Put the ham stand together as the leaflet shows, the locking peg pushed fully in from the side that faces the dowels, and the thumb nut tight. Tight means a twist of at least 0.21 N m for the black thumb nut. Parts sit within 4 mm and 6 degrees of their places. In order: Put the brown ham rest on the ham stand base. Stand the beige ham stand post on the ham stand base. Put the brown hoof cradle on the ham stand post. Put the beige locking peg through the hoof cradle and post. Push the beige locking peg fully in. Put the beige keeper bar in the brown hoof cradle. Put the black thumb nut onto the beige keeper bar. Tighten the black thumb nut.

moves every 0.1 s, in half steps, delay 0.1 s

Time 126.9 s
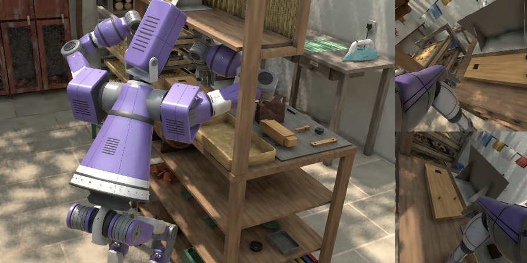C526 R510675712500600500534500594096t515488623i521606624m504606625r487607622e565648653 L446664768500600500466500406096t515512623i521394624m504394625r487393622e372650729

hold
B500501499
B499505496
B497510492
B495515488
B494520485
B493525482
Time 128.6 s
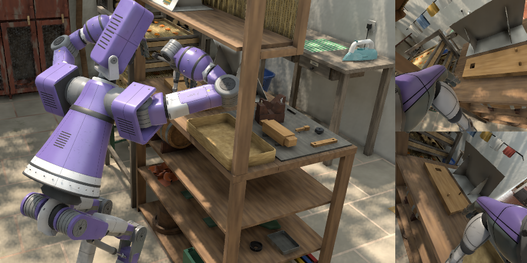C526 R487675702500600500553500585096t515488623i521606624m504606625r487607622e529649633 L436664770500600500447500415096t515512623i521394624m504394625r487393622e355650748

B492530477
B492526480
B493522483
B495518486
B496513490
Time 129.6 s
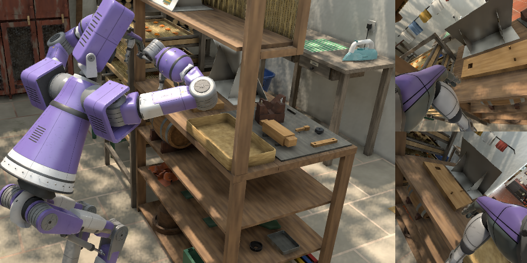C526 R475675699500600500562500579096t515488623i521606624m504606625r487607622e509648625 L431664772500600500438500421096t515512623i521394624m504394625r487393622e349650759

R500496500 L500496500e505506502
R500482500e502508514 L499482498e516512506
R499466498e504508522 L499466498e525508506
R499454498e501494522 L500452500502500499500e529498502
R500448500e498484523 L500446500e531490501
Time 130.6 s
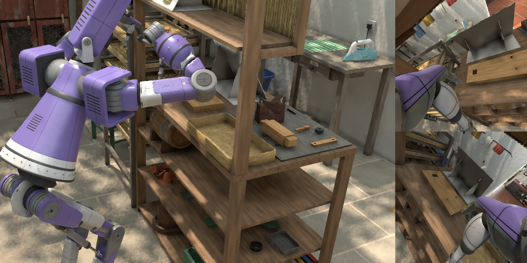C526 R475658699500600500562500579096t515488623i521606624m504606625r487607622e508644632 L431646772501600501438501421096t515512623i521394624m504394625r487393622e359648759

hold
L500500500
hold
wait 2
Li501500500r500507501
Li502500500m501500500r500533498
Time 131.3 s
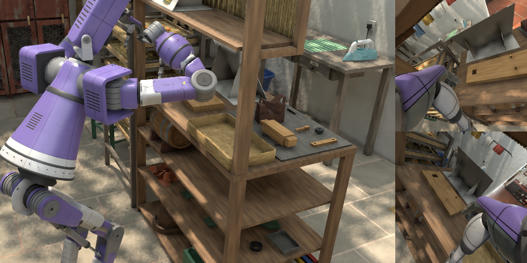C526 R475658699500600500562500579096t515488623i521606624m504606625r487607622e508644633 L431646772500600500438500421096t515512623i521394624m504394625r487393622e361649758

Li502500500m502500500r501561474
Lr502555453
Lr500530451
Lr501507470
hold
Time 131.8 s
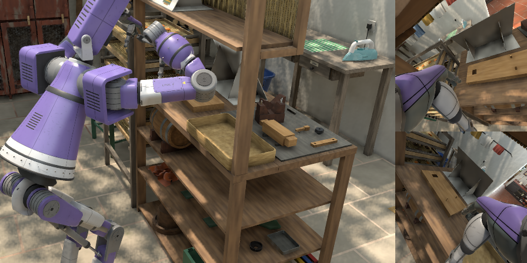C526 R475658699500600500562500579096t515488623i521606624m504606625r487607622e508644633 L431646772500600500438500421096t515512623i523394624m506394625r489459579e361649758

Lr501500496
R507500486499498503500t500505501i500495501m500495500r500495500e503496474 L494502505501494502500t500495501i501508501m500505500
R521502455496494511500t500510501i500490501m500489500r500489500e507494420 L482510513501480502500t500490501i501514501m500511500e483494501
R537502428495490518500t500507502i500496501m500496500r500494500e502494371 L468518521503466501500t500488501i500514501m500512500e463486502
R545500411497488521500t500521503i500489502m500493500r500494500e491502352 L453526533504454498500t500487500i500511500m500512500e447482500
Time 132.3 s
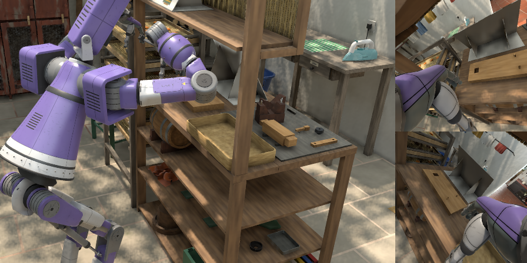C526 R477658695497600498560503580092t515493624i521600625m504601625r488601622e509643625 L429647774499600500444500417091t515507624i524403626m506399625r490460567e360649759

R546498404497488521500t500503500i500497500m500497500 L442534542504450494500t500493500i500504500m500506500e428488498
R544494400498488519500t500511501i500493501m500496500 L432542554505448487500t500494500i500503500m500505500e411492493
R541492399496490515500t501525498i499486500m500492500 L428544558508450479500t500495500m500502500e403494486
R536490397497494512500t500495498i500502499m500499500 L428542558512454474500t500484500i499507500m500507500r500500498e405508480
R527488397498498510500t500503499i500498500m500496500 L431544556514456474500t500499500i500500499m500501500r500500499e422522479
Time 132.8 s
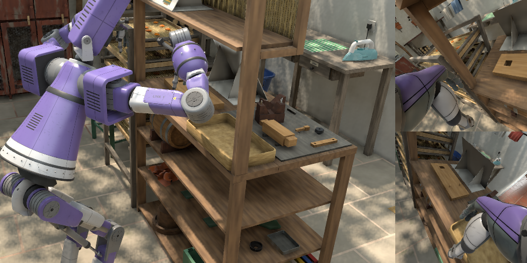C526 R488657669480598494549515586064t515512627i521589627m504593625r488595622e502646588 L414657786508600506486507401067t515494624i524413626m506411625r490460566e339646757

R518486397499504507500t500481499i501510499m500503500 L436542556514458474500i500499500m500501500e430526477
R508484395497508504500t500489499i500505499 L442536551516464477500r500500501
R497486393498510501500m500503500 L451530542516470482500
R492486398500512500500 L465520529512478488500
R489488406500510500500 L483510515
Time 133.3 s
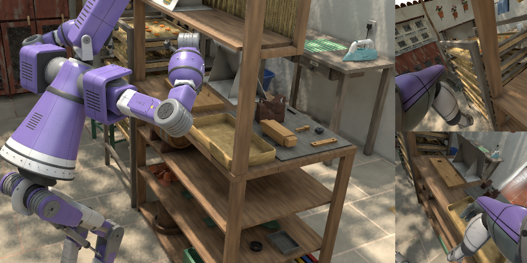C526 R492654640474597495552518584078t515500625i521594626m504594625r488595622e482646562 L398667800524594525524519405064t515492624i524413626m506413625r490460566e321651751

R491492429500508500500
R497498466500504500500
R501500493
hold
hold
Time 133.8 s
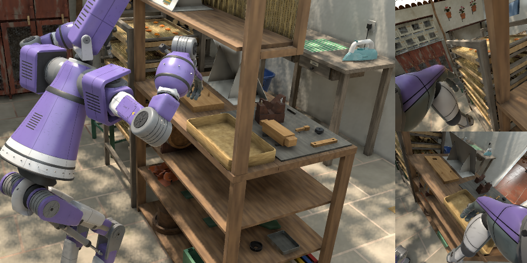C526 R490652626475597498557517581080t515499624i521595625m504594625r488595622e469648552 L396668802525592529529521407064t515493624i524413626m506413625r490460566e320652750

B501499498
B504496491
B508491480
B513486469
B518482458
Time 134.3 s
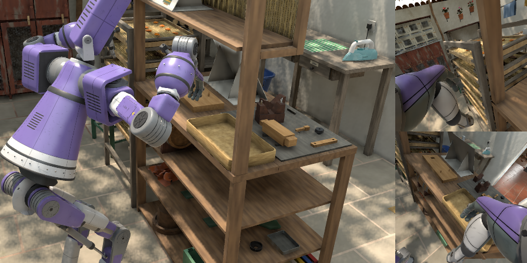C526 R492652623475597498559517579080t515499624i521595625m504594625r488595622e469648550 L402668802526592528526521406064t515493624i524413626m506413625r490460566e326652752

B522477449
B525473441
B528470434
B529467428
L502500499500498500500 B531465424
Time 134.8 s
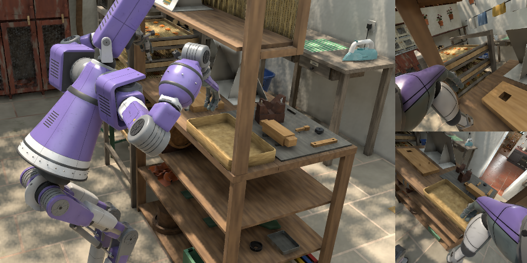C526 R505652602475597503573517566080t515499624i521595625m504594625r488595622e468648535 L453668795531593522507521402064t515493624i524413626m506413625r490460566e368652762

B532463421
B533463420
B531464423
B531465424
B529467427
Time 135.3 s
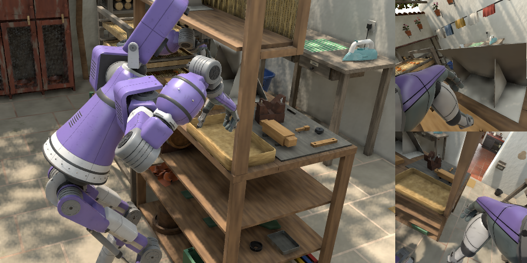C526 R516652567476597510589517542080t515499624i521595625m504594625r488595622e462648514 L522668767536593513479521404064t515493624i524413626m506413625r490460566e431652760

B527470433
B524473441
R496498502 B522477449
B517482459
B514486468
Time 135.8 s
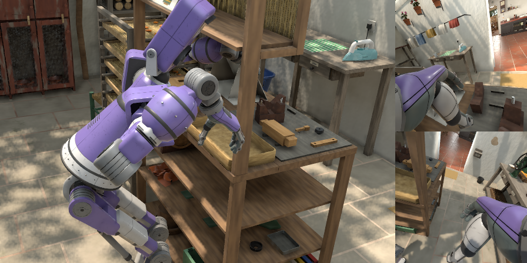C526 R517652537480597516597517519080t515499624i521595625m504594625r488595622e451648498 L570668730537593504457521412064t515493624i524413626m506413625r490460566e480652744

B509491480
B504496491
hold
hold
hold
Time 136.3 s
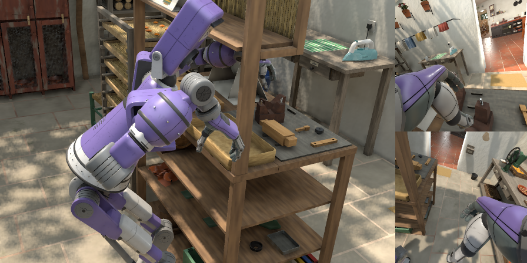C526 R516652528481597517598517513080t515499624i521595625m504594625r488595622e448648494 L582668717538593501451521415064t515493624i524413626m506413625r490460566e493652738

L502500499
hold
hold
L511502519497486504500
L523506540492470506500
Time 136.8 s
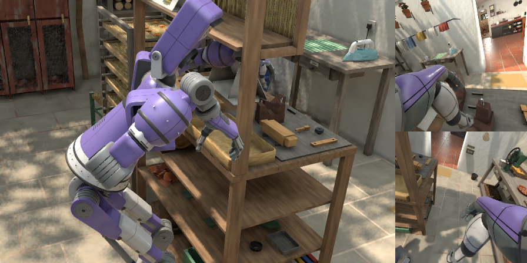C526 R516652529481597517598517513080t515499624i521595625m504594625r488595622e448648495 L582668717538593501451521415064t515493624i524413626m506413625r490460566e493652738

L534512555486460509500
L539516570484452508500
L540522581484446508500
L538530582486442504500
L534540577490438502500e557500460
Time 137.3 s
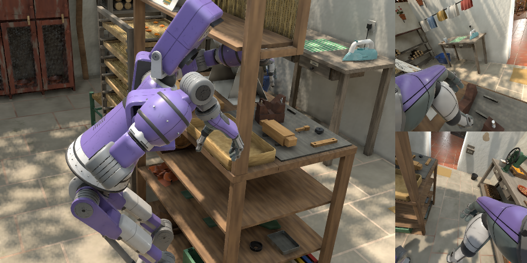C526 R516652529481597517598517513080t515499624i521595625m504594625r488595622e448648494 L590672733530595502485507401064t515493624i524414626m506413625r490460566e505653732

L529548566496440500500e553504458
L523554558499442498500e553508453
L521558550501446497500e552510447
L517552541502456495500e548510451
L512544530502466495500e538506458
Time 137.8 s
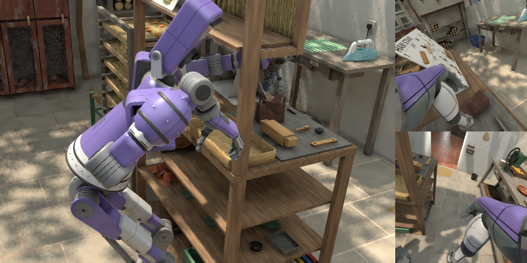C526 R516652529481597517598517513080t515499624i521595625m504594625r488595622e448648495 L597685751526596511538500408064t515493624i524414626m506413625r490460566e520654720

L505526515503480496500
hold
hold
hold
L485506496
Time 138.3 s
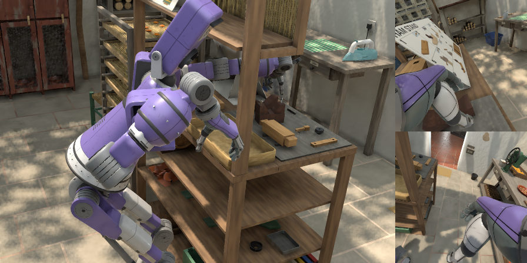C526 R516652529481597517598517513080t515499624i521595625m504594625r488595622e448648494 L599691755526595517553500415064t515493624i524414626m506413625r490460566e526655714

L468510493
L457514493
L461512492497500499500
L475508494
hold
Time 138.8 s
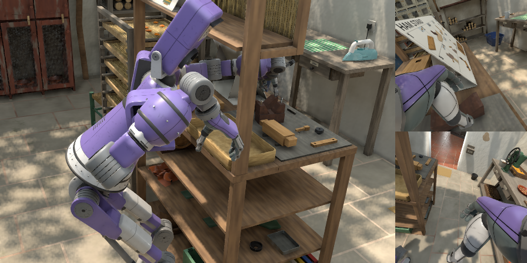C526 R516652529481597517598517513080t515499624i521595625m504594625r488595622e448648494 L591693754527595517553500415064t515493624i524414626m506413625r490460566e517659722

hold
hold
L497518499t500497500i500502500m500503500
L495540498501502502500t500494500i500504500m500505500
L496556497
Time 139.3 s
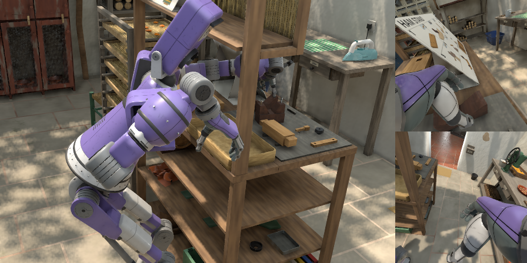C526 R516652529481597517598517513080t515499624i521595625m504594625r488595622e448648494 L590695753527595516553500415064t515492624i523414626m506414625r490460566e516660723

L499558498t500495500i500504500m500505500
L500546500t499500500i500500499m501500500
L500526500t500490499i500505499m500505499r500500499
L500512500t500499500i500502500m500502500r499500500
Lt500494500i500507500m500508500
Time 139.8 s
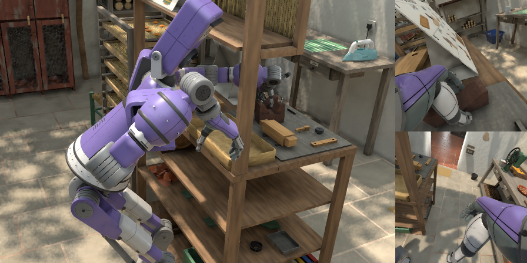C526 R516652529481597517598517513080t515499624i521595625m504594625r488595622e448648494 L589707753526595516552500415051t515485624i523419625m506419625r490460566e515666723

L500502500i500511500m500510500
Li500510500m500505500
Lt500497500i500504500m500499500r501500500
Lt501488498i500503499m500505498r501500499
L500500500t503470491i499512497m500514495r500500497
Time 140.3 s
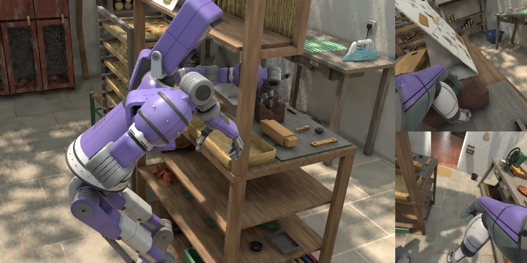C526 R516652529481597517598517513080t515499624i521595625m504594625r488595622e448648495 L589708753526595516552500415038t515481624i524428625m506427625r490460566e515666723

L500492500t505456482i498521494m499522492r500500497
L500482500t505456481i497522493m499522491r500500497
L500466500t505456480i497524492m499524490r500500497e502480504
L494454501499500498500t505457481m499523491r500500497e494474511
L463452497496508491500t504459483i498523493m499522492r500500497
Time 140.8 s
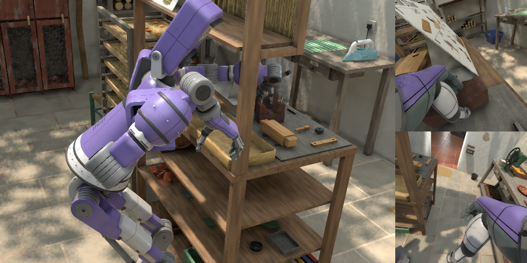C526 R516652529481597517598517513080t515499624i521595625m504594625r488595622e448648494 L589703753526595516552500415033t516477624i523429625m506429625r490460561e515664723

L427456494493518485500t503463485i498521494m499520493r500499497
L403460496492520484500t502467489i498517496m500517494r500499497
L400462498491520486500t502472491i499514496m500515495
L401468500493516490500t501476493i499512497m500513496r500499498
L399472505495514494500t501480495i499511498m500511497
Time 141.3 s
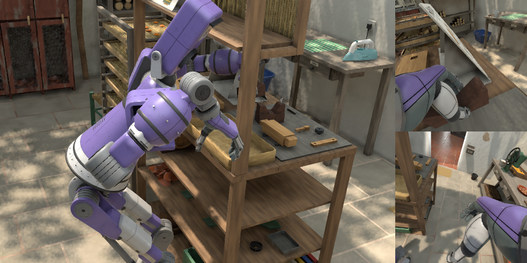C526 R516652529481597517598517513080t515499624i521595625m504594625r488595622e448648495 L569692752540591506538490408034t515478624i524429625m506429625r490459557e490660738

L400478513495510498500t501481495i499510498r500499499
L398482519496506502500t501479495i499511498m500511496r500499499
L398488523500502504500t502477494i499512497m499512496
L403494528501500506500t503471491i498514496m499515494e403452490
L406502530502498510500t503469490i498515496m499516494
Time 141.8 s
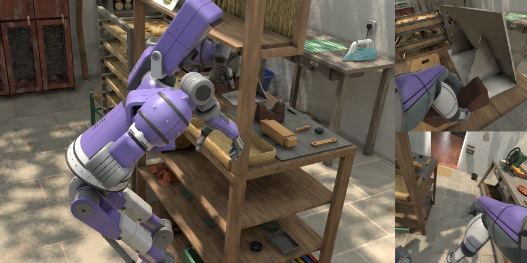C526 R516652529481597517598517513080t515499624i521595625m504594625r488595622e448648494 L542688756541591503533489406035t515479624i524429625m506429625r490457555e459645743

L405512533505494511500t504466488i498517495m500518493
L411522531508494512500t504464487i498518495
L419528529508494512500m499518493
L432528525507494510500t504465488
L448524520506494508500t504468489i498516496m499517494
